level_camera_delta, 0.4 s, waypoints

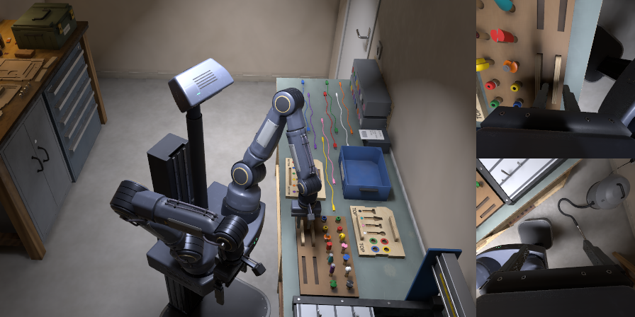R -18 1068 684, 0 100 0, -52 0 -85, 110. L 259 1346 1129, 0 100 -1, -100 0 5, 28. Base. Camera 1426, 0 66 75, 100 0 0

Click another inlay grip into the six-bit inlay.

R500500500500500500500 L499531499501501500500 B500500500
